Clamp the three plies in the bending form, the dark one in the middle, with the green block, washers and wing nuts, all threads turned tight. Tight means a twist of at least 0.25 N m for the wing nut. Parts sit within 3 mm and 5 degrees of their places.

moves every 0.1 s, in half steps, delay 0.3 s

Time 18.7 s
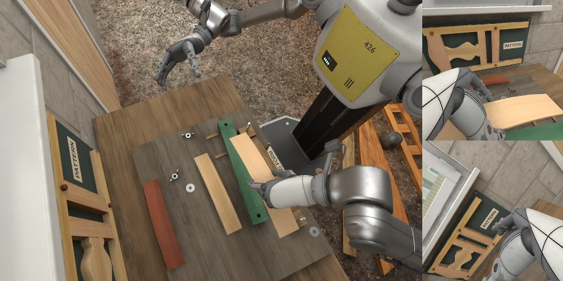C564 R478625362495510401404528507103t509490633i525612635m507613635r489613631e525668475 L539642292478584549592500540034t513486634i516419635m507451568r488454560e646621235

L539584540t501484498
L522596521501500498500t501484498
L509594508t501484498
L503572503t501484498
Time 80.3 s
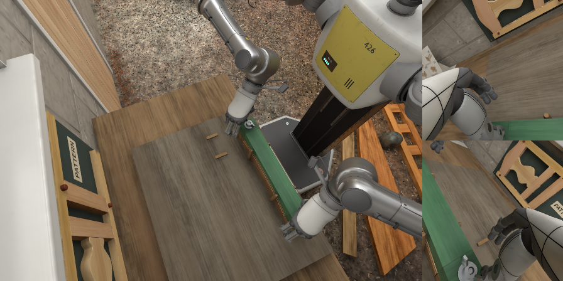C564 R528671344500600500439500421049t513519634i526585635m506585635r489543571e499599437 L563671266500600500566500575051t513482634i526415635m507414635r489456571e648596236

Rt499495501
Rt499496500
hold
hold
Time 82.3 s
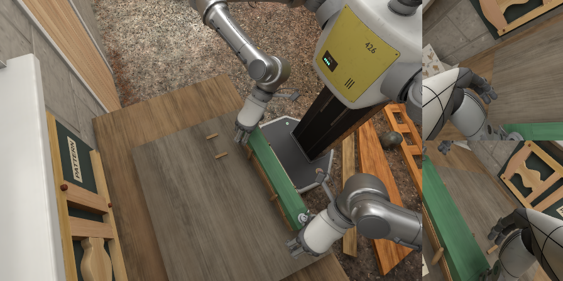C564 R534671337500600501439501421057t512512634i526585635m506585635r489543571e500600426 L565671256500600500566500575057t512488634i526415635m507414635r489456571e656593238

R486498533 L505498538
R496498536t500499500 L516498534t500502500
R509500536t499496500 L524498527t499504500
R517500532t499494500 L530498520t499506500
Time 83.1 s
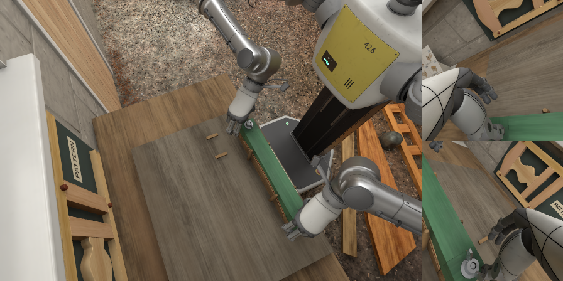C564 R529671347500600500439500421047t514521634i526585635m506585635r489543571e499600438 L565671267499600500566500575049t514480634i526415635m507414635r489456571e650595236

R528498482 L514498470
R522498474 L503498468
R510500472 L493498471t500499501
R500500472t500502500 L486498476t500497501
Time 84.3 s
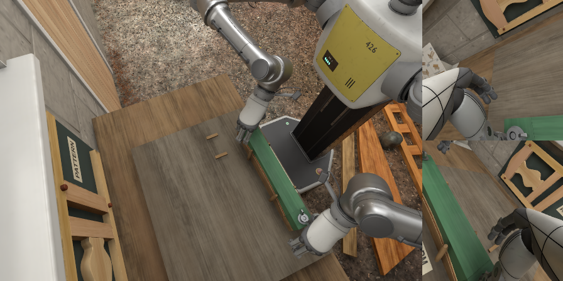C564 R536671338500600501439501420062t511507634i526585635m506585635r489543571e500601426 L567671257500600501566499575063t511494634i526415635m507414635r489456571e658592238

Rt503520499 Lt503480498
Rt503519499 Lt504479498
R496500499t502513499i499507500m500506500 L496498499t502486499i500493500m500494500
R500500503t501509500i499510500m500510500 L503498500t502491499i500490500m500490500
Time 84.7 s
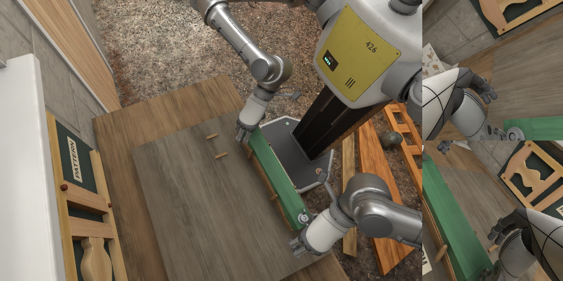C564 R536671338500600501439500421058t512510634i526585635m506585635r489543571e500601426 L567671257500600501566499575059t512490634i526415635m507414635r489456571e657592238

R506498508t501504500i500512500m500512500 L507496504t501496500i500488500m500488500
R508494512t500501500 L512494507t500499500i500493500
R507484514t500498500 L512482507t500502501
R504468511t499494500i500501500 L506466505t499506500
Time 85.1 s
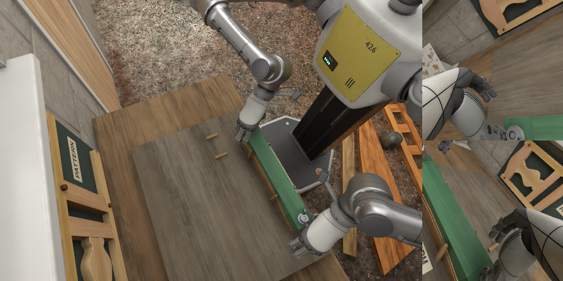C564 R537671339500600501439500421063t512513634i525593636m507593636r489543571e499601426 L568671257500600501566500575063t513486634i526407636m507407635r489456571e658592238

R498450512494500495500t499491500 L496446499503500505500t498509500
R488432518489500485500t499492500 L480426486511500512500t499509500
R478430526482500478500 L468424479517500517500
R473440532479500472500t500497499 L459434471522500523500
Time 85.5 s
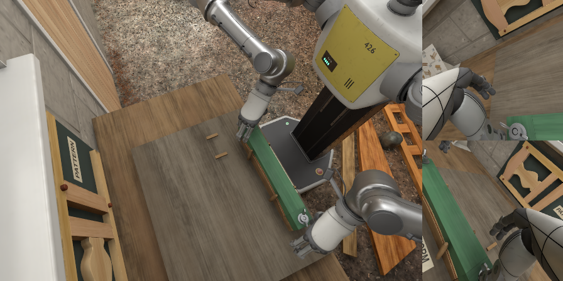C564 R537667341500600500439500421071t512510634i526599636m507598635r489543571e499599428 L569667258499600501566500575071t512489634i526402636m507401635r489456571e660590239

R471456536477500471500 L454452468524500527500
R471470533476500470500 L454468465524500530500
R472480531477500468500 L454480465527500530500
R472484534477500468500 L454486465527498530500
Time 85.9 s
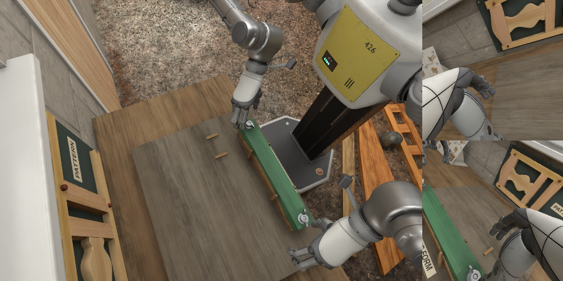C564 R533653346517598487439500421078t511504634i526599636m507598635r489543571e500595447 L561652253485598514566499575079t511497634i526402636m507401635r489456571e668584242

R471488536476500470500 L459490469522498526500
R471492536476500470500 L466494475518500522500
R473496532477500471500 L479498485513500516500
R478498526479500475500 L491498495
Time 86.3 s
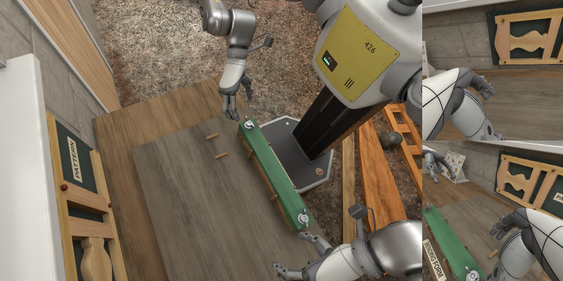C564 R528648352538588471439500420079t511503633i526599636m507598635r489543571e504602469 L550647245465588532566499575079t511497634i526402636m507401635r489456571e670584243

R486500520486500483500 L500500500500498503500
R494500511
hold
hold
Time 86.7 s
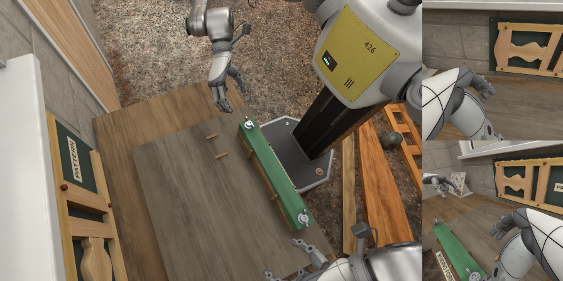C564 R523646357554574459440500420079t511503633i526599636m507598635r489543571e510612484 L545646242458582538566499575079t511497634i526402636m507401635r489456571e669586242

hold
hold
hold
hold
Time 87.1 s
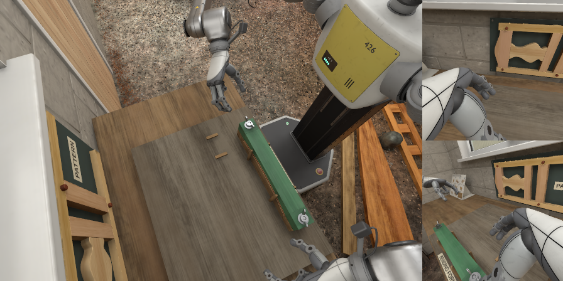C564 R523646357555572458440500420079t511503633i526599636m507598635r489543571e511615486 L545647242457582538566500575079t511497634i526402636m507401635r489456571e669586242

hold
hold
hold
hold
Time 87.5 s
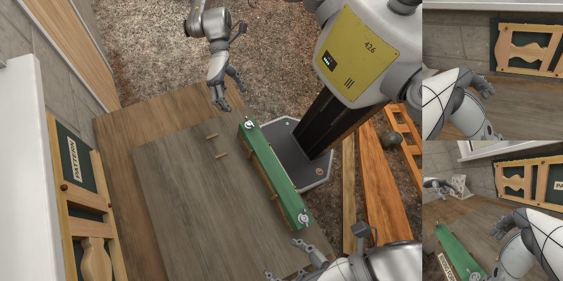C564 R523646358555572458440500420079t511503633i526599636m507598635r489543571e511615486 L545647242457582538566500575079t511497634i526402636m507401635r489456571e669586242

hold
hold
hold
hold
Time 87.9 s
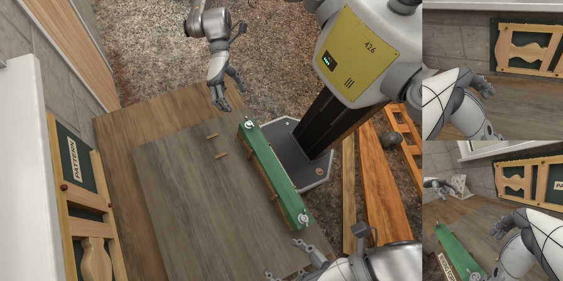C564 R523646358555572458440500420079t511503633i526599636m507598635r489543571e511615486 L545647242457582538566500575079t511497634i526402636m507401635r489456571e669586242

done
